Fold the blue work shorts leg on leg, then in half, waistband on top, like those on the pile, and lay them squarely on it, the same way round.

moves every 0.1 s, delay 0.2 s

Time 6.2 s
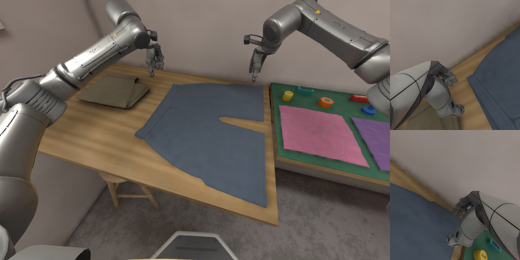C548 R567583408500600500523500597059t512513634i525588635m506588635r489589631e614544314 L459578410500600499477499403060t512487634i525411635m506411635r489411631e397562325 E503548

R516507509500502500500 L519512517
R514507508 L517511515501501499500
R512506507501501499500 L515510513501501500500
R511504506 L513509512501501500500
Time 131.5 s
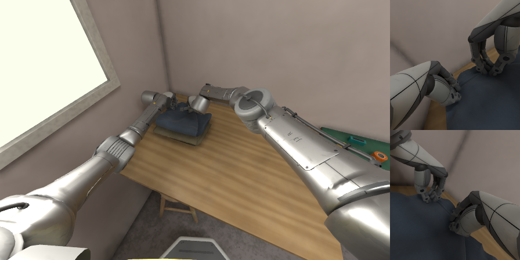C548 R492653430482595527491471595003t517541634i524560635m507560635r489561631e545571328 L467653438517595525464529412004t517460635i525440635m506440635r488439631e434608318 E503548

R506489504 L504489507
R503488500r500500499 L503488503
R502486498r500499500 L502488500
R501486495t500500499 L500488497t500501500
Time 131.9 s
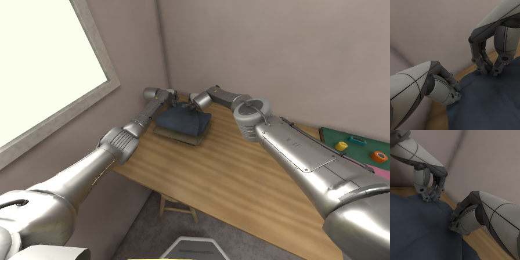C548 R494651434482595526491472595003t517541635i524560635m507560635r489562631e545576326 L469650443517595525464529412002t517458634i525440635m506440635r488439631e437602321 E503548

R501486494 L500487497
R500486494 L500486497
R501486493 L500486496
R501485493 L500486495
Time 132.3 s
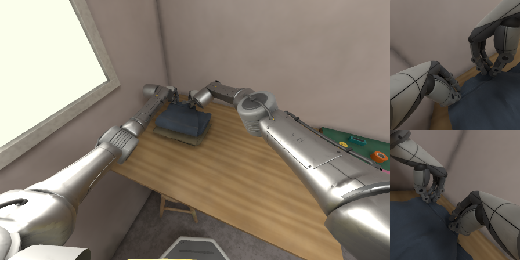C548 R494645434482594527490471595003t517541634i524560635m507560635r489561631e548570328 L469645443516595525464529412003t517459634i525440635m506440635r488439631e436601322 E503548

R501484492 L500485495
R501483491 L500484495
R501483489 L500483493
R502484489 L499484492
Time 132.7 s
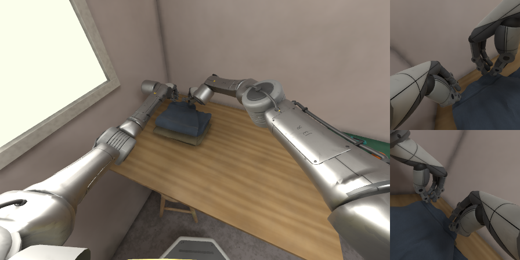C548 R494640433482594527491471595003t517541634i524560635m507560635r489561631e550561330 L469640442516595525464529412003t517459634i525440635m506440635r488439631e433602321 E503548

R501489491 L499489494
R501495494
hold
hold
